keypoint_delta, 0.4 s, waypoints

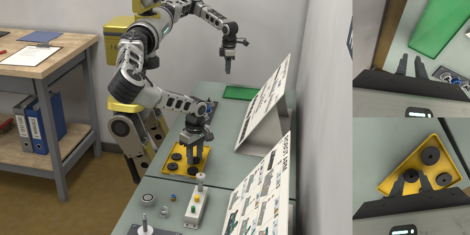R 57 801 1143, 0 100 -1, -71 0 -71, 38. L 246 720 1777, 0 100 -1, -1 -1 -100, 20. Base. Camera 821, -1 48 87, 100 1 0

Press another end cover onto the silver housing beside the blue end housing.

R500485500493499494507499509 L500500500500500500499500500 B500500500
